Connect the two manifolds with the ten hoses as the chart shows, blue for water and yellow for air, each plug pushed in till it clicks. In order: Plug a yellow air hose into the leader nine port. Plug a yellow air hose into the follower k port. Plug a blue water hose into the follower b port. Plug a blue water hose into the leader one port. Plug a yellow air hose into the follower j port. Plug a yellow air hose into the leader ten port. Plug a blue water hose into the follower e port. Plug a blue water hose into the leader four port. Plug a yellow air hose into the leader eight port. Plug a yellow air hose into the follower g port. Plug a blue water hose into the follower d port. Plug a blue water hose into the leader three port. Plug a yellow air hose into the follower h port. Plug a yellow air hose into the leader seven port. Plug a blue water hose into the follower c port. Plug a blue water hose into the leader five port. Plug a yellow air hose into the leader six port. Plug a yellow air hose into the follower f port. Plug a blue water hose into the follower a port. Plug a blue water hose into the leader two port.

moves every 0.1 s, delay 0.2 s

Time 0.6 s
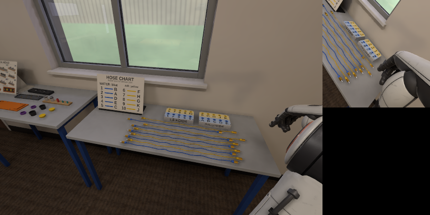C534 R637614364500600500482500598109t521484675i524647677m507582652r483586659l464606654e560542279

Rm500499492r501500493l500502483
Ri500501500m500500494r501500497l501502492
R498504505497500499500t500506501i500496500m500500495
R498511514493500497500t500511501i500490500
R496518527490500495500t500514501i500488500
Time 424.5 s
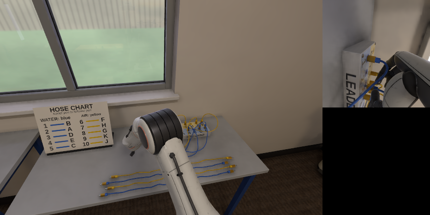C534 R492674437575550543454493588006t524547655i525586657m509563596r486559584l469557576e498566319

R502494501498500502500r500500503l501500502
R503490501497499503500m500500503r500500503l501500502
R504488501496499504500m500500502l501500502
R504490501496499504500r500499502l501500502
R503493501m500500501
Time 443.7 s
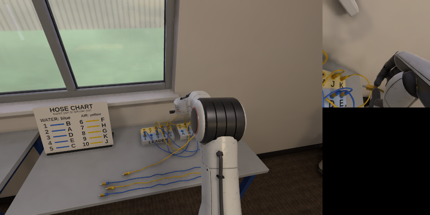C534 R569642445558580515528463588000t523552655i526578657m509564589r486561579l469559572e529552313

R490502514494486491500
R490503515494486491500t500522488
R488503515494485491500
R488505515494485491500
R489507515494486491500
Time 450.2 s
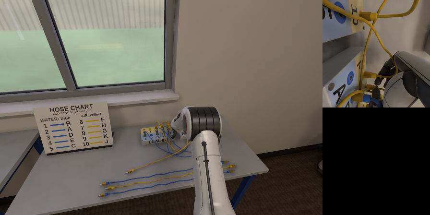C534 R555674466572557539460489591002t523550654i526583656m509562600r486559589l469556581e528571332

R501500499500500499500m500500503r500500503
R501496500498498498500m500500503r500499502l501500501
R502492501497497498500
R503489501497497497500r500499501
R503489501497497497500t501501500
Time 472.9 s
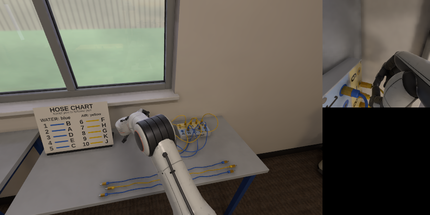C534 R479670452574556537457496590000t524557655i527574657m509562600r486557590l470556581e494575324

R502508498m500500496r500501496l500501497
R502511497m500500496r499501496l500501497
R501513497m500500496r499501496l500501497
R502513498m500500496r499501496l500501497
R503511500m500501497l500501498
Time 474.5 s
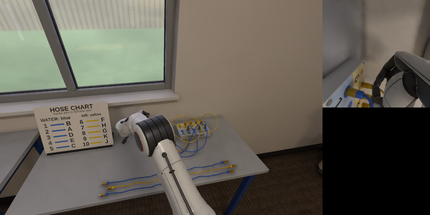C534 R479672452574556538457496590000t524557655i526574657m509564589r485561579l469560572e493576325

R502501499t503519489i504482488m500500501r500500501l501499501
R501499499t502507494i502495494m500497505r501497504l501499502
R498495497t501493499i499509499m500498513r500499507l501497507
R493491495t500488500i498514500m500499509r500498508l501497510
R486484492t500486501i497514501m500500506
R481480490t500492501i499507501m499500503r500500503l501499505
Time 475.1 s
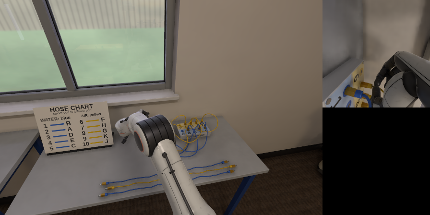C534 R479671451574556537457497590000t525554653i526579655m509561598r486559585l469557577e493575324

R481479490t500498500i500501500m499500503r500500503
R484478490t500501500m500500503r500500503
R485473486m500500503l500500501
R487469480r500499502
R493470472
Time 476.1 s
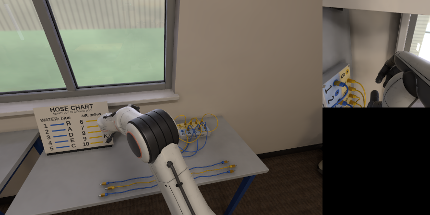C534 R467648433573556539456496590010t525544654i525590657m509561605r486557593l469555585e494560309

hold
hold
hold
hold
B498504500
B492515500
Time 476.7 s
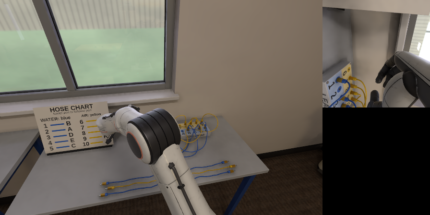C534 R467648430574556537457496590010t525544654i525590657m509561605r486557594l469555585e494558307

B485528500
B480538500
B479541501
B482536501
B488525500
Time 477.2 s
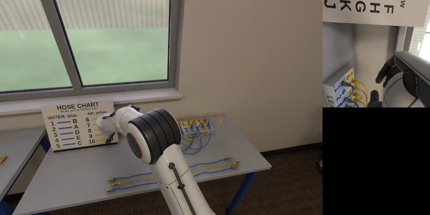C534 R467648429574556537457496590010t525544654i525590657m509561605r486557594l469555585e494558307

hold
R504499501
hold
hold
hold
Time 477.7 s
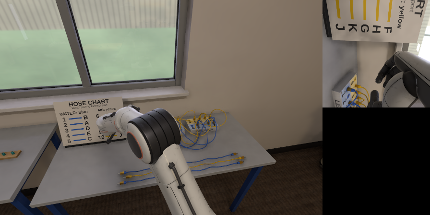C534 R468648430574556537457497590010t525544654i525590657m509561605r486557594l469555585e495558308

hold
hold
R513497495500501501500
R525495491500503502500
R534495489501508506500
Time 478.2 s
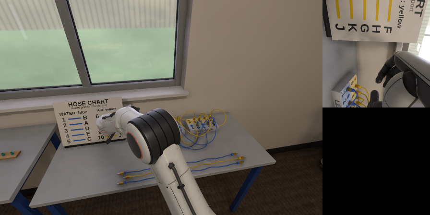C534 R467648430574556537457497590010t525544654i525590657m509561605r486557594l469555585e494558307

R536497488502513509500
R536499489503515510500
R534499489503515510500
R533499489503515510500
R531499489504515509500
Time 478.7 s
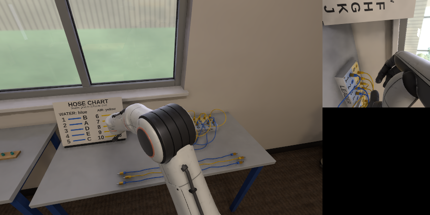C534 R484647424572564527473489596010t525544654i525590657m509561605r486557594l469555585e502552303

R530500489504515509500
R529499490504515509500
R528499491505515509500
R527499491505515508500
R527500491505515508500
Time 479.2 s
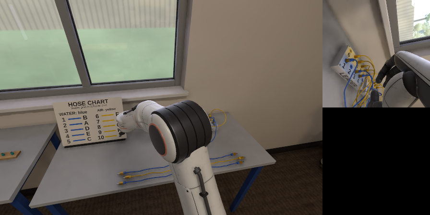C534 R500648418564576514503480598010t525544654i525590657m509561605r486557594l469555585e508548301

R526500491505515508500
R526499490506515508500
R525499490506515507500
R525500491506515507500
R524500492506515507500
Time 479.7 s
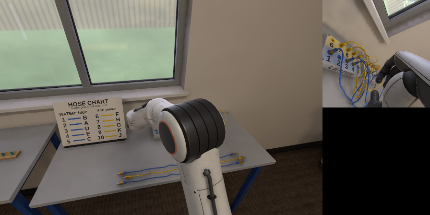C534 R513649413552585506534473590010t525544654i525590657m509561605r486557594l469555585e512546299

R524500491506515506500
R523499491507515506500
R523499491507515506500
R523500491507515506500
R523500491507516505500
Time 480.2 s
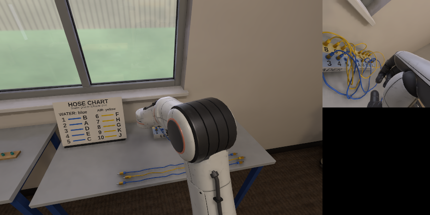C534 R526649408541591504562469573010t525544654i525590657m509561605r486557594l469555585e516544298

R522500492507516505500
R522500492507515505500
R523500491507515505500
R522500491507515504500
R522500491507516504500
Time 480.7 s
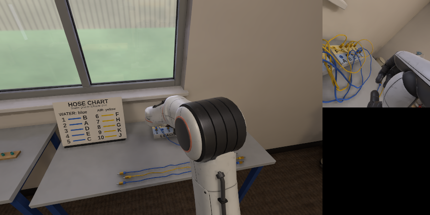C534 R537650404531595506583469547010t525544654i525590657m509561605r486557594l469555585e520544297

R521500492507516503500
R521500492507516503500
R522501492507516503500
R522501492507516503500
R521501491507516502500
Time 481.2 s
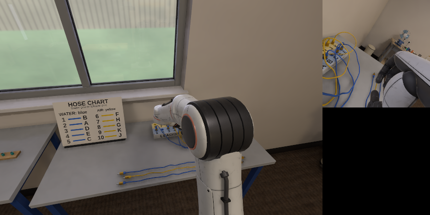C534 R549650400526596511595472516010t525544654i525590657m509561605r486557594l469555585e523543298

R521501491508516502500
R522502492508516502500
R522502492507516502500
R521502492507516501500
R521502491507516501500
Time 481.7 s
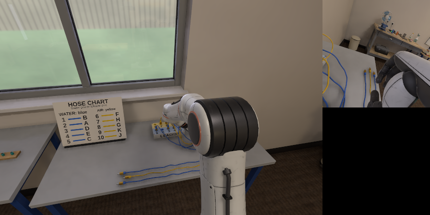C534 R560652396525595518596478482010t525544654i525590657m509561605r486557594l469555585e526544299

R522503491507517501500
R522504492506517500500
R522505492506517500500
R522506492506517500500
R521507492506516499500
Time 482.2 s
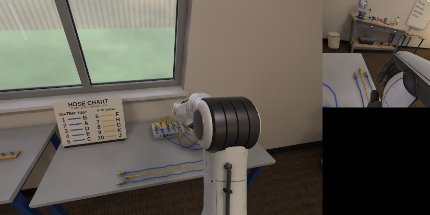C534 R572653393529593522586485451010t525544654i525590657m509561605r486557594l469555585e529546303

R522508492506517499500
R522509492506517499500
R522511492505517499500
R522514492505517498500
R522516492505517498500
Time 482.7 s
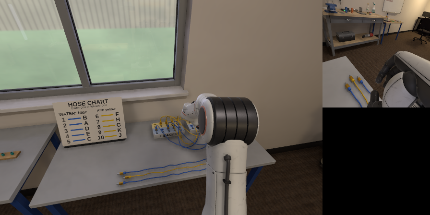C534 R585658389537590523565492425010t525544654i525590657m509561605r486557594l469555585e533549309

R521518492504517498500
R521520493504517498500
R521523494504517497500
R521525495503516497500
R518523497502511498500
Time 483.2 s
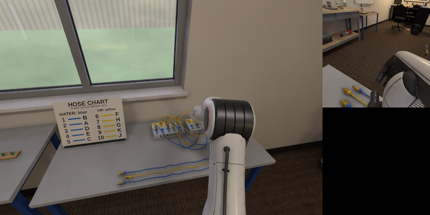C534 R597667385547587517537498407010t525544654i525590657m509561605r486557594l469555585e539557319

R514520499501505499500
R507511499
R501502499500500500500
R499498499
hold
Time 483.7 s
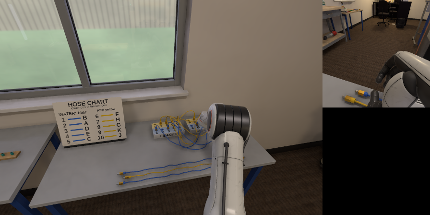C534 R606679383552585510520500402010t525544654i525590657m509561605r486557594l469555585e545566327

hold
hold
hold
R499499499
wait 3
R499507501500499500500
R500514502
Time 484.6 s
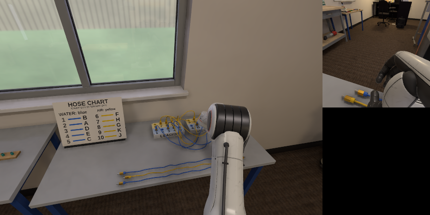C534 R606678383552585510520500402010t525544654i525590657m509561605r486557594l469555585e545566327

R503518502500498500500
R506517502501498500500
R507515501
R507512501
R505510500
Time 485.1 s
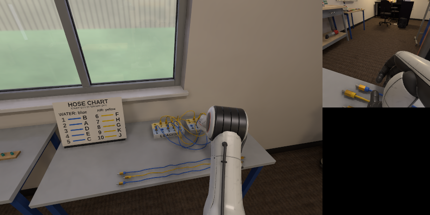C534 R607686385552585512522500403010t525544654i525590657m509561605r486557594l469555585e545570330

R504507500
R505504500
R508501501
R509500501
R509500501
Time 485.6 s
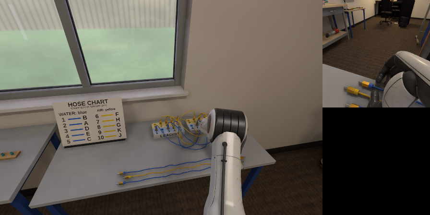C534 R610691385552585512522500403010t525544654i525590657m509561605r486557594l469555585e547573332

hold
hold
R500499499
Rt500500501
hold
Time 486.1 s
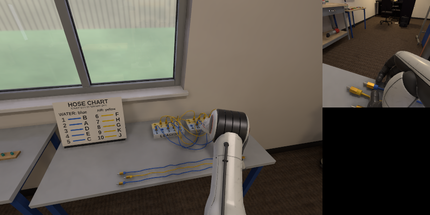C534 R614691386552585512522500403010t525544654i525590657m509561605r486557594l469555585e549574333

hold
hold
Rt500503500i500497500
Rt500505500i501495500
hold
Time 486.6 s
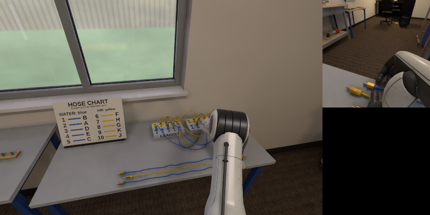C534 R614691386552585512523500403009t525545655i525590657m509561605r486557594l469555585e549574333

Ri500495500
Rt500502500i500495500
Rt500503500i500495500
Rt500503500i501495500
Rt500504500i501494500
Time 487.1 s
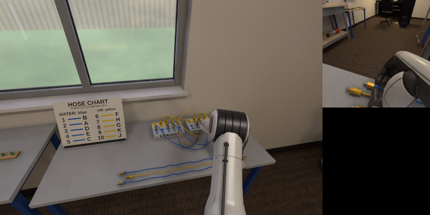C534 R614691386552585512523500403002t525549655i525584657m509561605r486557594l469555585e549574333

Rt500504500i501494500
Rt500504497i500495497r500500499l501500499
R500499499t500506497i500494497m500501498r500500498l501501498
R500496500i501494497m500501497r500500497l500501497
R500492499i501493497m500500496r500501496l500501497
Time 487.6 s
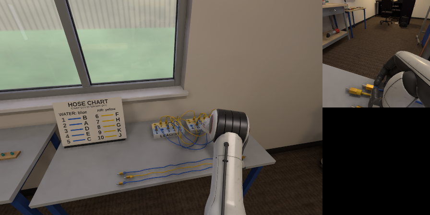C534 R614691386552585512522500403000t524552656i526579658m509561605r486557594l470555585e549574333

R500489499t501507497m500500496r500500496l500501497
R500487499t501508496i502492495m500500495r500500496l501501497
R500483499t501509496m500500496r500501496l501501497
R500481499i502491495m500500496l500501497
R500480500t501510495m500500496r500501497l500501497
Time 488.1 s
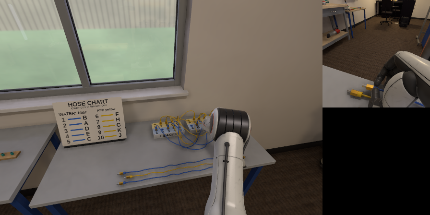C534 R614688386552585512523500403000t524552656i526578658m509562600r486557589l470557580e549572331

R500482499i501490495m500501496r500501497l500500497
R500489499
Rt501512495i502489494m500501497r499501497l500501498
hold
Rt501512494m500501498r499501497l500501498
